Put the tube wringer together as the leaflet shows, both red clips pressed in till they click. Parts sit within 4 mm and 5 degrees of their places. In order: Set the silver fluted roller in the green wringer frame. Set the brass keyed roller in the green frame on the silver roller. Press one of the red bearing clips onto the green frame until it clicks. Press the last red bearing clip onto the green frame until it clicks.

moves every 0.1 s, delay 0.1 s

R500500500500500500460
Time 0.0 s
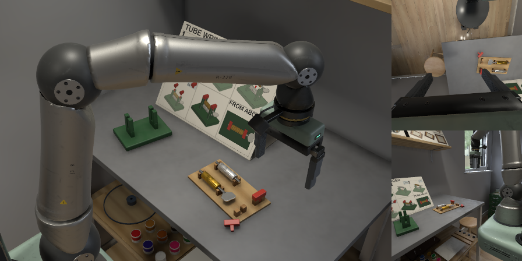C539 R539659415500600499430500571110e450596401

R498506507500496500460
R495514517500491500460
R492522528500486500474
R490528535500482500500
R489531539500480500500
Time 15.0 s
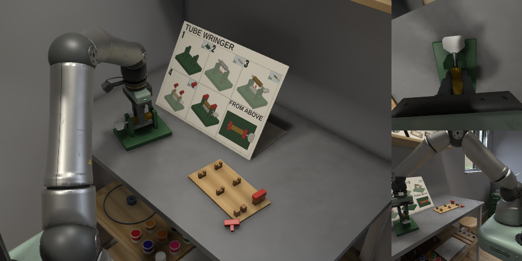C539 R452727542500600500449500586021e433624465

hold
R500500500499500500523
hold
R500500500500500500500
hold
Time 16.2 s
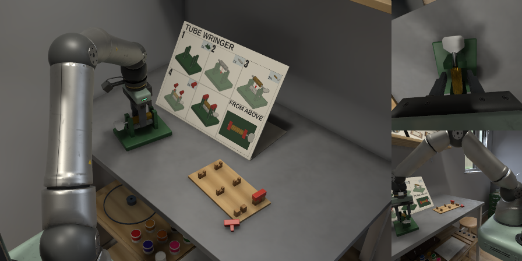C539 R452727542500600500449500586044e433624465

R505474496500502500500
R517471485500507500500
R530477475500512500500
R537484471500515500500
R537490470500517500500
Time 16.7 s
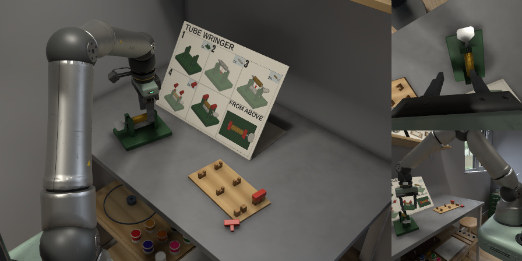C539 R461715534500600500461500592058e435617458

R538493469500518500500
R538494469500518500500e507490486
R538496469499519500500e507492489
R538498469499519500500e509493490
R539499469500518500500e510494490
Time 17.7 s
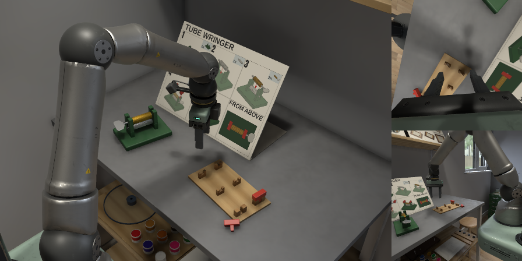C539 R503712499500600500530500595058e446608444

R538503469500518500500
R538505469500519500500
R538506469500519500500
R538508470500518500500
R537511470500518499500
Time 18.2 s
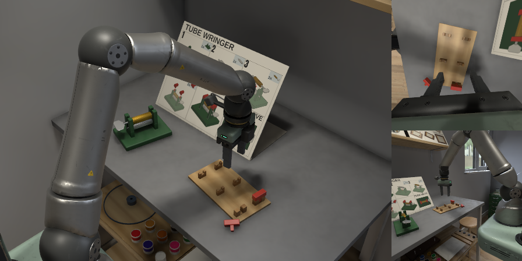C539 R524714482500600500561500579058e455610444

R535514471500517500500
R528518477500514500500
R520519484500510500500
R509512492
R503504497
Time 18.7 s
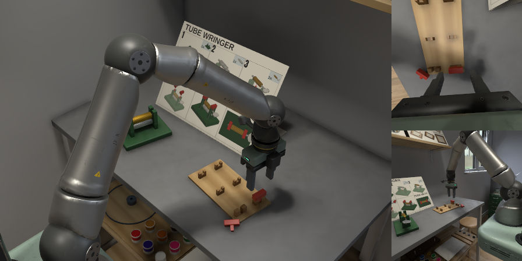C539 R539723469499600500580500561058e465615447

hold
hold
R499511499499500499500e499505507
R498521498
R498524499
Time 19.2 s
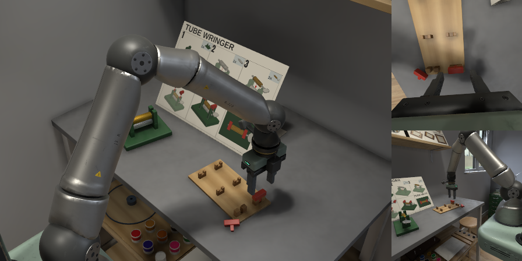C539 R538727469500600500579500561058e466616448

R500520499
R500512499
hold
hold
hold
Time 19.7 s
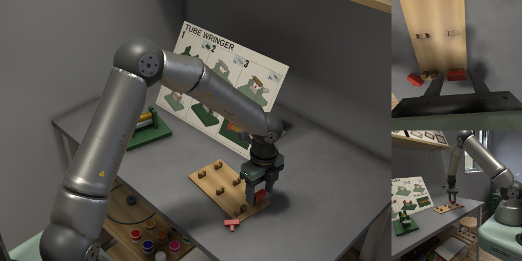C539 R538734468500600500579500561058e469620451

R500500501500500500460
R500500500500500500460
R500500500500500500460
R500500500500500500490
R500500500500500500490
R500500500500500500490
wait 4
R500485500
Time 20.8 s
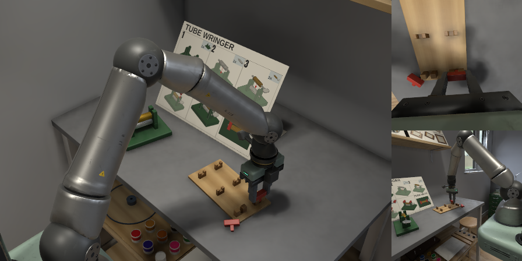C539 R538734468500600500579500561039e469620451

R498471502
R488465511500495500500
R478467523500489500500
R471473530500485500500
R469480532500483500500
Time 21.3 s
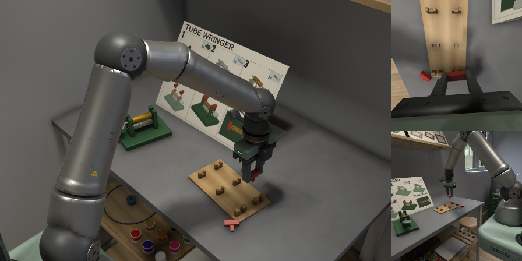C539 R532718475501600500572499569039e461613446

R468485533499482500500
R467487534499481501500
R466489535500481501500
R466490535501482500500
R466491534500482500500
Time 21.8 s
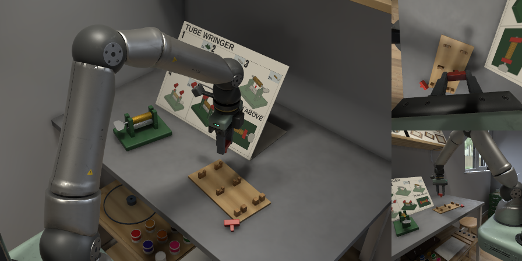C539 R514710494501600500544500590039e451610445

R466492535500481500500
R466494535500481500500
R466495535500482501500e488505510
R466496535500482501500
R466496535500482500500
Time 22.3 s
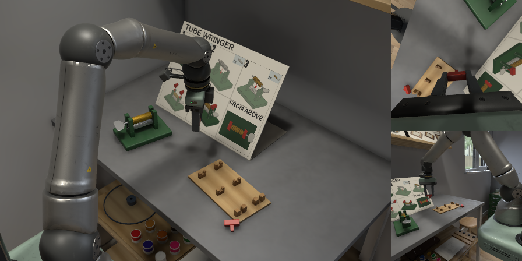C539 R493706516500600500506500600039e444611449

R466497535501481500500
R465499535501481500500
R466500535500482500500
R465502535500482500500
R466505535500481500500
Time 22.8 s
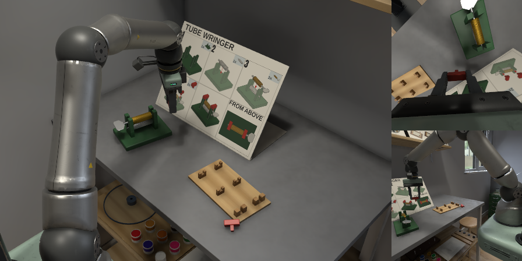C539 R476706534501600500474500597039e440615455

R468508533500482501500
R474514527501486501500
R481517519501491500500
R490511510500495500500
hold
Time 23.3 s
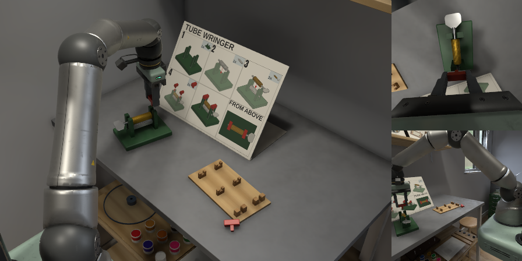C539 R462712548500600500450500587039e438624465

hold
R501500499
hold
hold
R500504500
R501508500
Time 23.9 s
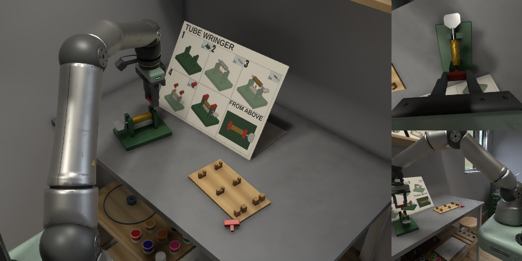C539 R462712548500600500449500586039e438625466

R501510500
R500510500
R499511500
R500512500
R500511500
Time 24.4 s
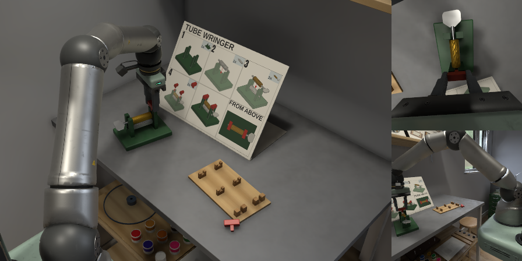C539 R462718548500600500449500586039e438627467

R501512500
hold
hold
R501505500
R501499500
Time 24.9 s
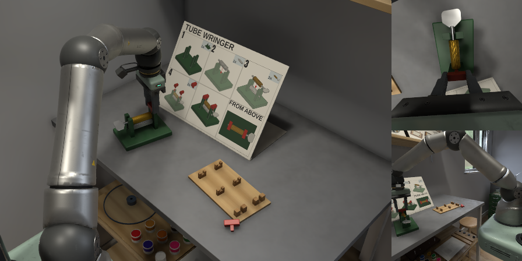C539 R462719548500600500449500586039e438627468

R501498500
R501497500
hold
hold
R501497500500501500519
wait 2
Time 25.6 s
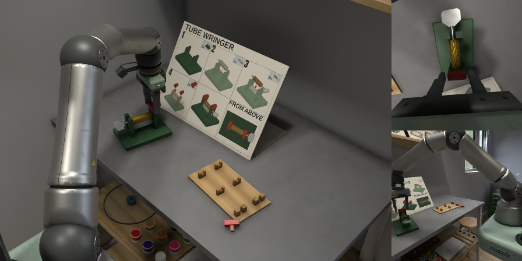C539 R462718548500600500450500587058e438627467

hold
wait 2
R501487499
R503475495499499500500
R512474479497495501500
R522482464495491502500e507481480
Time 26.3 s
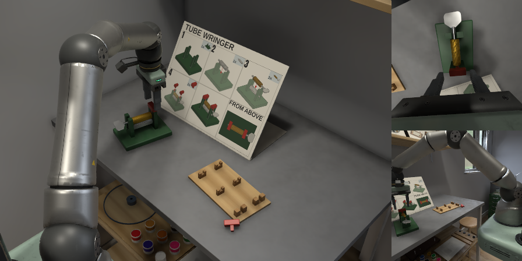C539 R463712547500600500449500586058e438625465

R527490456494489502500
R528497454493488502500
R528501454492487502500
R528502453492486502500
R528504454492486502500
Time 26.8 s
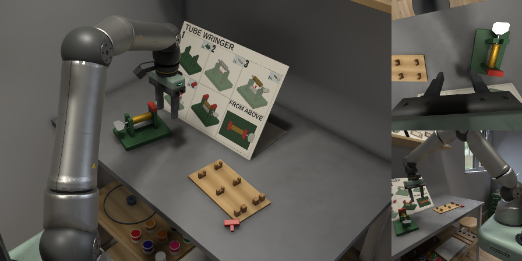C539 R477707524498599488432507573058e443615454

R529506454492487502500
R528507454491487502500
R528507454492487502500
R528508454492487502500
R528509454492487501500
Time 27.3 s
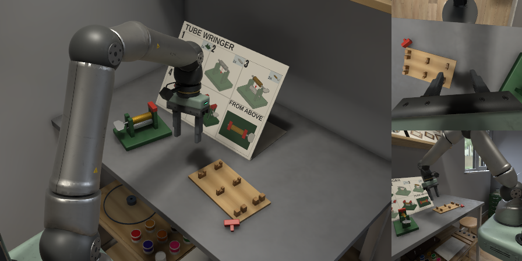C539 R492711498498596473415513552058e450611447

R528511455492487501500
R528512455492487502500
R528513456492487502500
R527514456492487502500e508501499
R527517456492486502500
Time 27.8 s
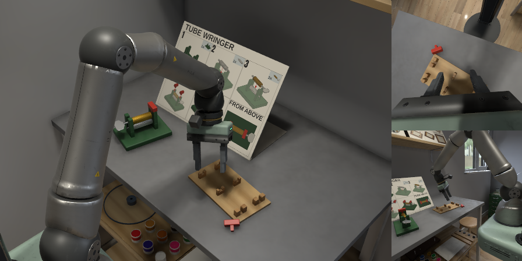C539 R507717473503591459405515527058e456610443

R525520459493487501500
R520521467494490501500
R513519477496494501500
R506512489498497500500
R502504497
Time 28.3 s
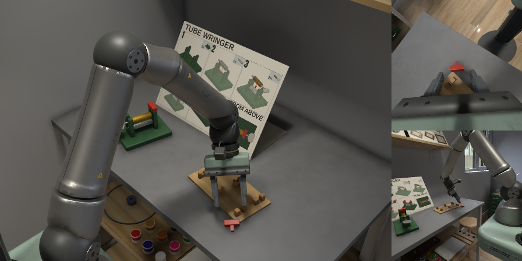C539 R519727453509586450401514505058e461613445

hold
hold
R499509496504499501500
R499518492508499501500
R500520492506499501500
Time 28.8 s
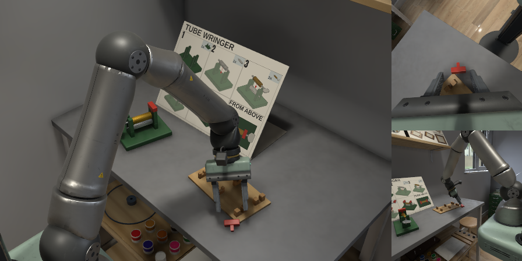C539 R519730452510587452401513503058e462613445

R501518495
R501512498
R500504499
hold
hold
